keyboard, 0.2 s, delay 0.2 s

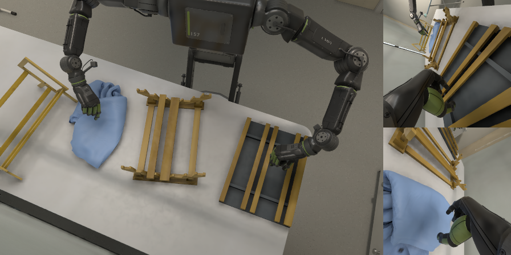R -445 1157 644, -27 90 -34, 79 0 -62, 34, tips 15 13 125, 15 80 125, 6 43 75, -10 40 67, -21 39 60. L 331 1171 410, -17 90 -39, 94 3 -34, 20, tips 15 -23 124, 15 -71 125, 6 -43 74, -10 -40 66, -21 -39 60. Base. Camera 2009, -1 90 44, 100 1 0

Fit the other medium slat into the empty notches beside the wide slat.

R> x1 L> d32 f10 s10 x1
